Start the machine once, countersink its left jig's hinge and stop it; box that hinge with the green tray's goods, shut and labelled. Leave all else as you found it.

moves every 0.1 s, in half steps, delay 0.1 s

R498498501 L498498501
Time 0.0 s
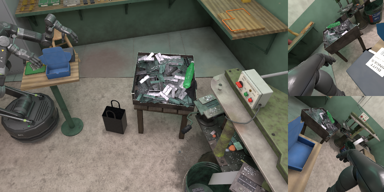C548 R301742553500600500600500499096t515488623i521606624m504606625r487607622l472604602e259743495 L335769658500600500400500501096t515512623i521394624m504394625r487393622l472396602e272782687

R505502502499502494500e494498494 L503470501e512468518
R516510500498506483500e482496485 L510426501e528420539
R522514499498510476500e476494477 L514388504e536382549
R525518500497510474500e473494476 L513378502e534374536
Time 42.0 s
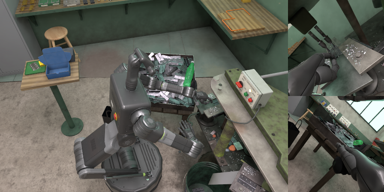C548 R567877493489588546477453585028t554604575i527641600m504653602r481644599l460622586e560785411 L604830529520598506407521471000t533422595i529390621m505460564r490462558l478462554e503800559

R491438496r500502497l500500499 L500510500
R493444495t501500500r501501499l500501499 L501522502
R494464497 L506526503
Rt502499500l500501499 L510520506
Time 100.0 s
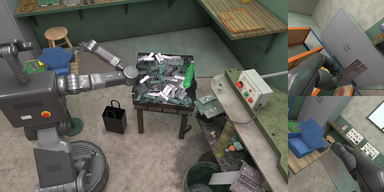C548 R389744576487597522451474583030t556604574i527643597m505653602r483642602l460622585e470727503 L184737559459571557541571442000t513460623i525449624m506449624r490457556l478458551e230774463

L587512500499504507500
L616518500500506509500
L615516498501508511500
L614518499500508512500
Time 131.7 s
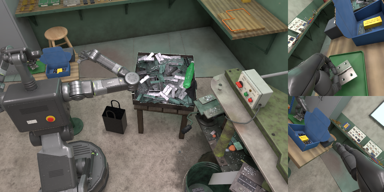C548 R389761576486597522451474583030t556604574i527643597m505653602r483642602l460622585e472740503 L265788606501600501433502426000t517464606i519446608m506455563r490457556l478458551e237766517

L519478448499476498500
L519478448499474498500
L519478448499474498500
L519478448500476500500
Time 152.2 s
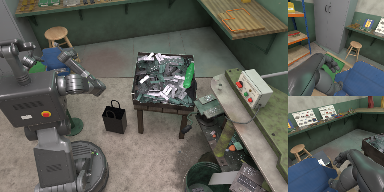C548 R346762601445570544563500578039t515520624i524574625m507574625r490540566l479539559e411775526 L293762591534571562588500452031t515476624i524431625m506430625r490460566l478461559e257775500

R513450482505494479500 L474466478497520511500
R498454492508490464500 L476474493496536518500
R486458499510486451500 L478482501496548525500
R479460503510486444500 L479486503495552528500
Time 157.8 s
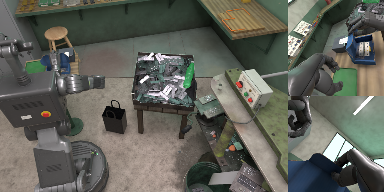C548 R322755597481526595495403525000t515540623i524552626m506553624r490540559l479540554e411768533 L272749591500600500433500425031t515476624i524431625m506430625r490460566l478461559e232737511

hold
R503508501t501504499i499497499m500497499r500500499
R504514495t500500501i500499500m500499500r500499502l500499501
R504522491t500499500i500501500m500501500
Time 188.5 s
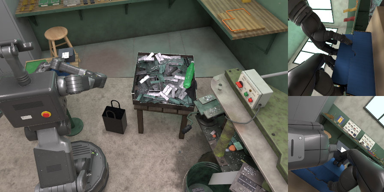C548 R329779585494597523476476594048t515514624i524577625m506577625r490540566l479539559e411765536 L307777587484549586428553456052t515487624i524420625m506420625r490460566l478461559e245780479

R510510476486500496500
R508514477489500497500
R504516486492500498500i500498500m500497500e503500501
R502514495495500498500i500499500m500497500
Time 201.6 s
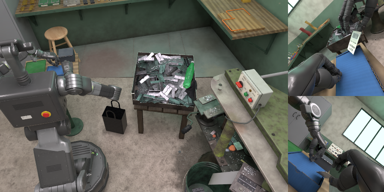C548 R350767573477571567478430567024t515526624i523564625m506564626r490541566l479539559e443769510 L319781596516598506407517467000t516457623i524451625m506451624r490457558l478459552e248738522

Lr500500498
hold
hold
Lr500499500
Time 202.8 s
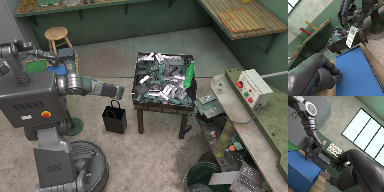C548 R352767573477571567478430567023t514527625i523564625m506564626r490541566l479539559e444769509 L319781596516598506407517467000t516457623i523451625m506451624r490457556l478458551e248738522

R498500501
hold
hold
Rt501500499
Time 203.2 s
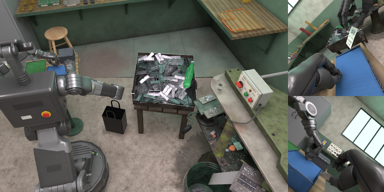C548 R352767573477571567478430567024t514526625i523564625m506564626r490541566l479539559e444769509 L319781596516598506407517467000t516457623i523451625m506451624r490457556l478458551e248738522

R500494500t501497499i500503500m500503499 L496508502
R500466500t501490499i500509500m500509499 L496494502
R498430501t500483500i500514500m500514500 L496476500500502500500
R489416509t500477499i500516500m500516500 L487466498502504492500
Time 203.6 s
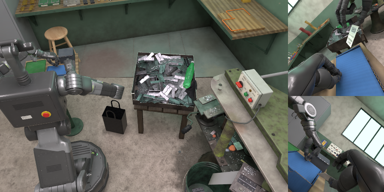C548 R352761573477571567478430567042t515516624i523573625m506573625r490541566l479539559e443768512 L318780597516599506407517467000t515458623i523452625m506451624r490457556l478458551e248738522

R475430514500504500500t500474498i500517500m500517500e452494558 L476468490505508484500
R457454526502510499500t500475497i500517500m500517500 L462480485507512476500
R440476536502516499500t503483497i500514500m500514500 L455486484508516468500
R428494544500520500500t502491499 L447492483508518466500
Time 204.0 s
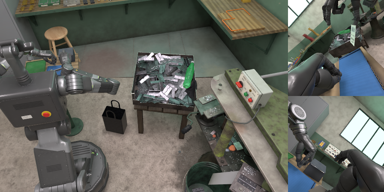C548 R345751578481571568482429568095t516486621i523595626m506595625r490541566l479539559e430769523 L313775595530595508408531475000t515458623i523452625m506451624r490457556l478458551e243741518

R426500548500520500500t501498500 L449494482508518466500
R426500548500520500500t499502501e390508536 L449494482508518466500
R428500547502520499500t498504501e395498533 L455494484507518467500
R426500548502520499500t498505502e396494527 L469496490505512477500
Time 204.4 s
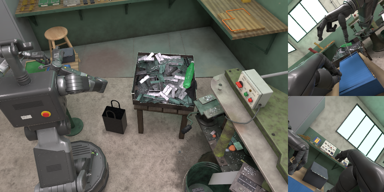C548 R331752588491571570491430570096t516485622i523598626m506598625r490541566l479539559e408771531 L304774592552585508416553488000t515458623i523452625m506451624r490457556l478458551e242748514

R429502546500520500500t499505502e401490520 L487496493
R453500531t499505502
R482498512501506502500t500504501 L503498496500500500500
Rt500503501
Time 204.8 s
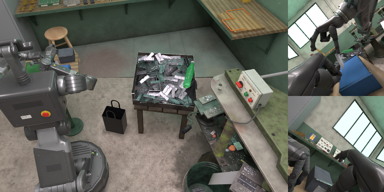C548 R321752595498571570497430571092t515491624i523598626m506598625r490541566l479539559e394770534 L302774592557582508419557490000t515458623i523452625m506451624r490457556l478458551e242749514

Rt500502501
hold
hold
hold
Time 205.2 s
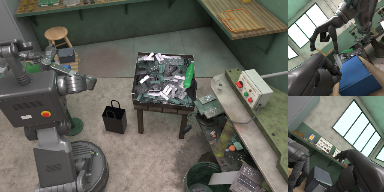C548 R321752595497571571498429571090t515493625i523598626m506598625r490541566l479539559e395770534 L302774592557582508419557490000t515458623i523452625m506451624r490457556l478458551e242749514

R503498496
hold
hold
Rt499499500
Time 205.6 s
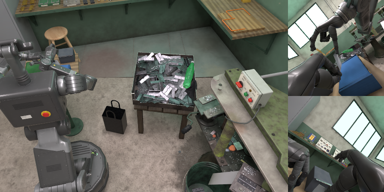C548 R321752595497571571498429571090t515493625i523598626m506598625r490541566l479539559e395770534 L302774592557582508419557490000t515458623i523452625m506451624r490457556l478458551e242749514

hold
hold
hold
hold
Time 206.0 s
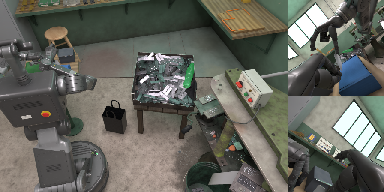C548 R321752595497571571498429571091t514492624i523598626m506598625r490541566l479539559e395770534 L302774592557582508419557490000t515458623i523452625m506451624r490457556l478458551e242749514

hold
R501504502500492500500t501500500
R499512507500484500500
R500516509500478500500
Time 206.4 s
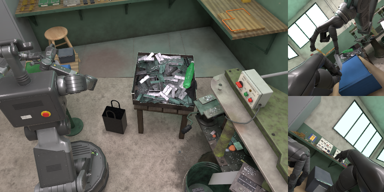C548 R321753596494571570494429571091t515493624i523598626m506598625r490541566l479539559e397770533 L302774592557582508419557490000t515458623i523452625m506451624r490457556l478458551e242749514

R500516509500478500500
R501514502
R502514495
R501514481
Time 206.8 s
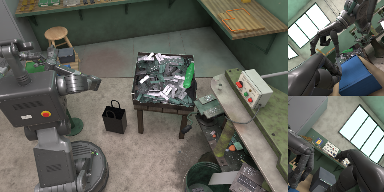C548 R320757596487571569488430570091t515492624i523598626m506598625r490541566l479539559e402771532 L302774592557582508419557490000t515458623i523452625m506451624r490457556l478458551e242749514

R502514471
R505518463
R505522463e512514484 L504498500
R506528465 L522500502
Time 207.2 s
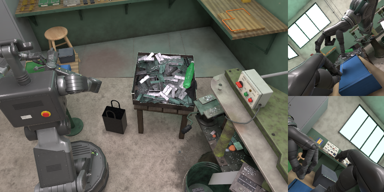C548 R321760591487571569488429570091t515492624i523598626m506598625r490541566l479539559e403773529 L302774592557582508419557490000t515458623i523452625m506451624r490457556l478458551e242749514

R504530470 L540502503
R504532475 L552506503e517504511
R504532477 L555506504e518502513
R504532482 L562508505
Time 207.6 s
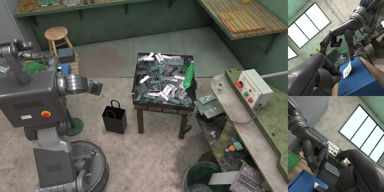C548 R321767586487571569488429570091t515492624i523598626m506598625r490541566l479539559e405777525 L310775593557582507419557490000t515458623i523452625m506451624r490457556l478458551e245749516

R504528486 L564510504
R502516492 L544508501
Rt499501500 L524500498
Rt499502500i506499500
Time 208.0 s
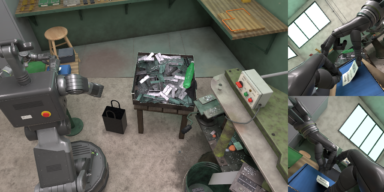C548 R323771585488571570489429570091t515493624i518600625m506598625r490541566l479539559e407778523 L318777593557582508419558489000t515458624i523452625m506453624r490457556l478458551e249751517

Rt500502500i507498500 Lm500502498
R491500496i508498501
R491500496499494498500 L511496499
R494500497i509497501 L507498496t501488496
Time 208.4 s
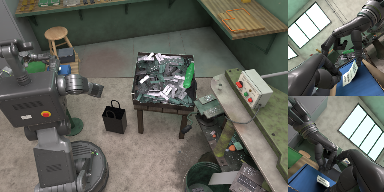C548 R323771585488571570490429570089t515495624i519600625m506598625r490541566l479539559e406778523 L318777593558581508419558489000t515458624i523452625m506454624r490457556l478458551e249751517

R500500496i509497501 L503504494
Ri509497501 L502510492i499504498
R497498495i508498501 L505514493
Ri507499500 L507514496i499504498
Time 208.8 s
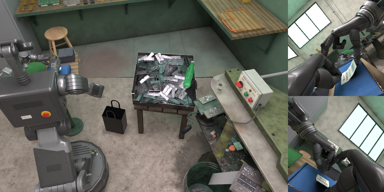C548 R323771584488571570489429570087t515495624i524596626m506598625r490541566l479539559e408778523 L317779593558581508419558490000t515458624i523452625m506453624r490457556l478458551e249752516

Ri506501500 L507512496
R496498493 L507508496
R498496485i503502499 L505502497t501489496
R500496479
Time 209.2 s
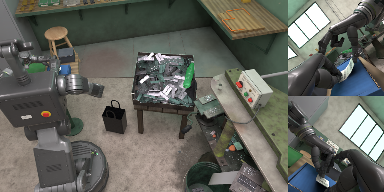C548 R323771583487571570488429570088t515495624i527598626m506598625r490541566l479539559e408778522 L318781592558581508419558490000t515458624i523452625m506452624r490457556l478458551e250753516

R499498478i502501499
R505496477i501500500
R513488474i498500500e511498499
R521480472i496500500
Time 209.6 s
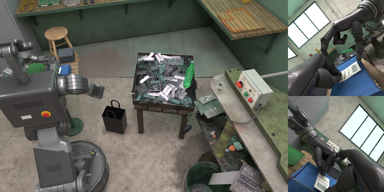C548 R324770579487571569487430570089t515495624i528599625m506598625r490541566l479539559e409779521 L318781592557582508419558490000t515458624i523452625m506452624r490457556l478458551e250753516

R523478471i496500500
R519484476
hold
R503496496
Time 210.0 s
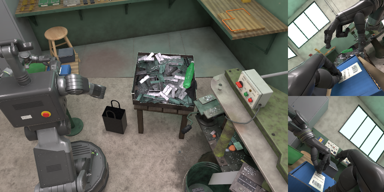C548 R327767575487571569487430570089t515495624i524599625m506598625r490541566l479539559e411779520 L318781592557582508419557490000t515458624i523452625m506452624r490457556l478458551e250753516

hold
hold
Lt501489496
hold
hold
R501496497
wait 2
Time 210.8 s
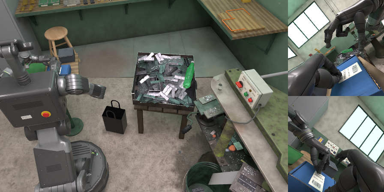C548 R327767575487571569487430570089t515495624i524599625m506598625r490541566l479539559e411779521 L318781592557582507419557490000t515458624i523452625m506451624r490457556l478458551e250753516

hold
R542490502 L502502499
R584484506e586478494 L500504500
R612480509e615464489 L502504499
R611480510e617456484 L502502499
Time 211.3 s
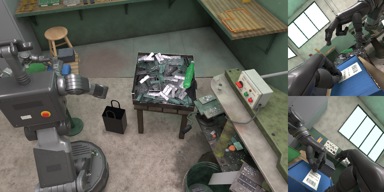C548 R337765575487571569487430570089t515495624i524599625m506598625r490541566l479539559e424776519 L318781592557582507419557490000t515457623i523452625m506451624r490457556l478458551e250753516

R609478511e616448475 L503492496
R609478511e617438468 L505482493
R608478509e616426461 L513480474
R601480506e608418459 L519488460
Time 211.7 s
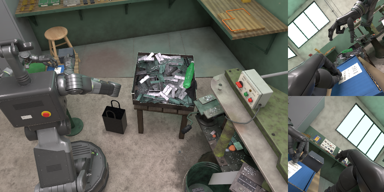C548 R358761578487571569487430570089t515495624i524599625m506598625r490541566l479539559e446764513 L319779592557582508419557490000t515458624i523452625m506451624r490457556l478458551e248753515

R567484502 L514504463
L506512481
L499516494
L497512499
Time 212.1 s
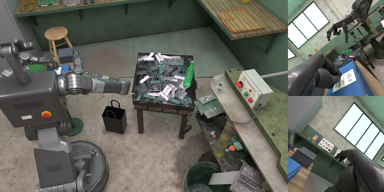C548 R370759578487571569487430570089t515495624i524599625m506598625r490541566l479539559e456756509 L322780586556582508418557490000t515458624i523452625m506451624r490457556l478458551e246755512

L497506499
L499502498
L500490496
R500498500 L500480491
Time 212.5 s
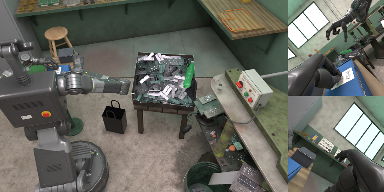C548 R370759578487571569487430570089t515495624i524599625m506598625r490541566l479539559e455756509 L321781586557582508419557490000t515457624i523452625m506451624r490457556l478458551e246756512

L502480474e474494487
L503490460
L503506464
L501514481
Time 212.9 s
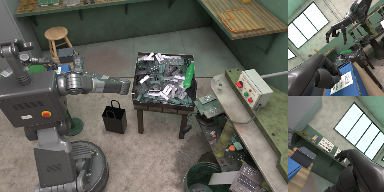C548 R370759578487571569487430570089t515495624i524599625m506598625r490541566l479539559e455756509 L322779581556582508418557490000t515457624i523452625m506451624r490457556l478458551e241756509

L499516494
L499512498
hold
hold
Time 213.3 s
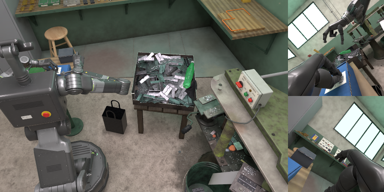C548 R370759578487571569487430570089t515495624i524599625m506598625r490541566l479539559e455756509 L322781580557582508419557490000t515457624i523452625m506451624r490457556l478458551e242757508

hold
hold
R499500498
R497500499
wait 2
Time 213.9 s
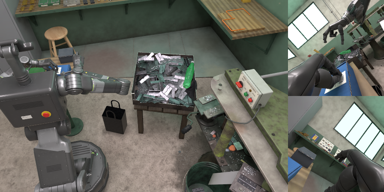C548 R369760578487571569487430570089t515495624i524599625m506598625r490541566l479539559e455757509 L322781580557582508419557490000t515457623i523452625m506451624r490457556l478458551e242757508

R500498500
hold
hold
L499504498
L499506498
hold
L501506497
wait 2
L499482498t501494498i499501500m499502499r500501500l500500501
L492460498t500508500i502489501m500488501r500500503l501502502
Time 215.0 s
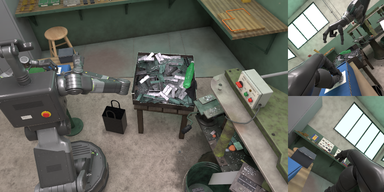C548 R369760578487571569487430570089t515495624i524599625m506598625r490541566l479539559e455757509 L322781580557582508419557490000t515457623i523452625m506451624r490457556l478458551e241757508

L469444494t500524501i501474501m501473502r500504506l501503507
L445450487t500529501i501471500m500471501r500502505l500501504
L421456482i499481499l500500503e453474473
L409464479i499491499r500500502l500500502e451474470
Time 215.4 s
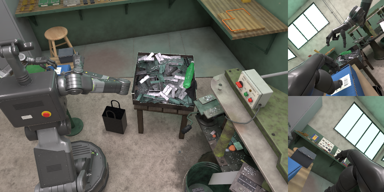C548 R370760578487571569487430570089t515495624i524599625m506598625r490541566l479539559e455756509 L315773579556582508418557490042t515481624i525424626m506423626r490460562l478460556e235753505

L402466479r500500502e452474467
L403468478r500500502e457480467
L404466480r500500502l501500502e462478468
L411470480r500500502e467478473
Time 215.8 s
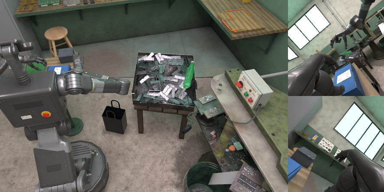C548 R369760578487571569487430570089t515495624i524599625m506598625r490541566l479539559e455757509 L296766575557582508419557490052t515487624i524420625m506420625r490460564l478461558e226748499

L440478487
L474490494
hold
hold
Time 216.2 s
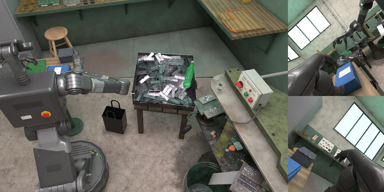C548 R369760578487571569487430570089t515495624i524599625m506598625r490541566l479539559e455756509 L286763573557582508419557490052t515487624i524419625m506420625r490460566l479461560e223746497

hold
hold
hold
hold
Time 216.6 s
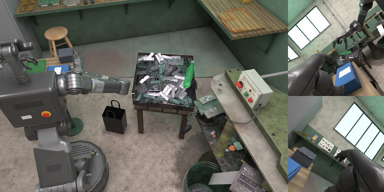C548 R369760578487571569487430570089t515495624i524599625m506598625r490541566l479539559e455756509 L286763574557582508419557490052t515487624i524419625m506420625r490460566l479461560e223746497

hold
hold
hold
hold
